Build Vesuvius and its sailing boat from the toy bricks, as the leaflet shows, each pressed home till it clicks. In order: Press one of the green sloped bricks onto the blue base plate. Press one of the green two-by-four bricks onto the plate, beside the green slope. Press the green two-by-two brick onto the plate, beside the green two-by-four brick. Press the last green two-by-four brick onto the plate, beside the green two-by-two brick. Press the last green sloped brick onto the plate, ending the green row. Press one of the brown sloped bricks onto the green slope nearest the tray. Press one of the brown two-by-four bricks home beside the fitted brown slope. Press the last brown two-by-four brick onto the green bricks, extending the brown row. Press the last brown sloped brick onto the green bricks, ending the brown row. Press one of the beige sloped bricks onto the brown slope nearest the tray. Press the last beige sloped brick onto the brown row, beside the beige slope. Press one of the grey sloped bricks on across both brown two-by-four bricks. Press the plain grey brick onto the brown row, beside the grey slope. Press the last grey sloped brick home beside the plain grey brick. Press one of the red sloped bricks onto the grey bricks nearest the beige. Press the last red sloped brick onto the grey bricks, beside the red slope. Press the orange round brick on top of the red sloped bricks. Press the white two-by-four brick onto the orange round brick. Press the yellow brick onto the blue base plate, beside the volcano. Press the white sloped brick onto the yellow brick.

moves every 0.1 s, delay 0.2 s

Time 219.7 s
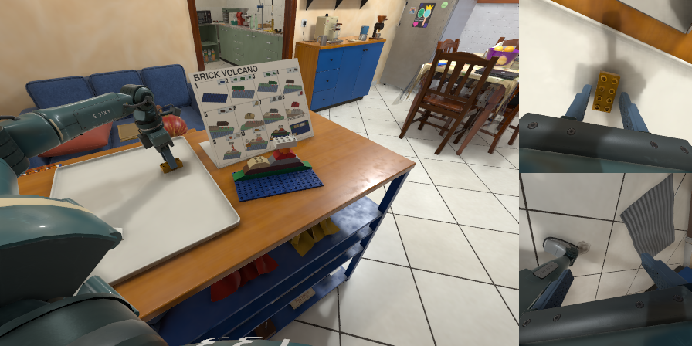C539 R572705182479591463521467408110e614587194 L429601390511599509565500424046e397544315 E530539

hold
hold
L500500500500500500460
L500500500500500500460
L500500500500500500460
L500500500500500500466
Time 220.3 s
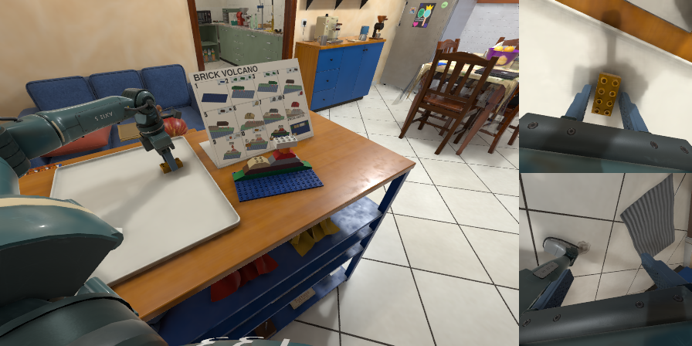C539 R572705182479591463521467408110e614587194 L429603390511599509565500424039e397544315 E530539

hold
hold
L500493500
L500482500
L508471495500502500500
L522465485500504500500
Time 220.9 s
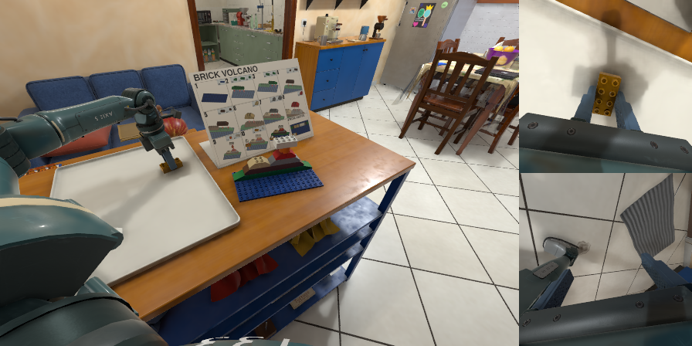C539 R572705182479591463521467408110e614587194 L429601390511599509565500424031e397544314 E530539

L537470475500507500500
L549483467500510500500
L556495464499512500500
L560500464499513499500
L563501467500513499500e513500515
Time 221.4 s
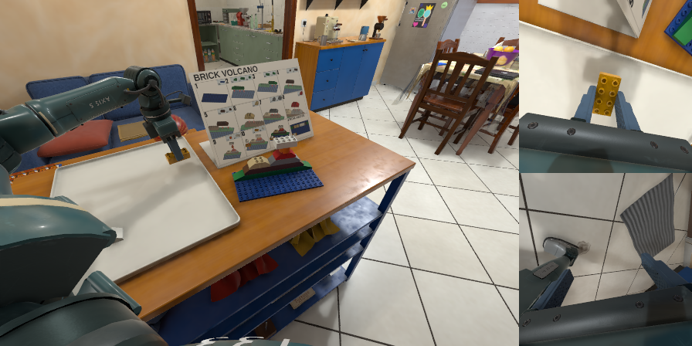C539 R572705182479591463521467408110e614587194 L445588379511599509555501417031e396542314 E530539

L565500471500513499500e522500521
L563500476500512499500e527502524
L560504479500511499500e532505525
L552508482500509499500e529504521
L541512486500506500500
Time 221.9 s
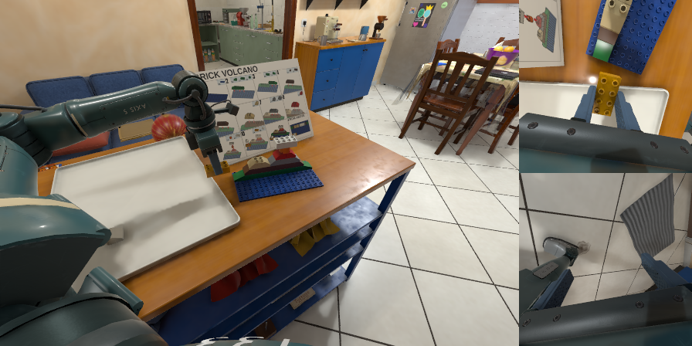C539 R572705182479591463521467408110e614587194 L475588365513599506537501407031e404543322 E530539

L528514491500504500500
L515515495
L506512498
hold
hold
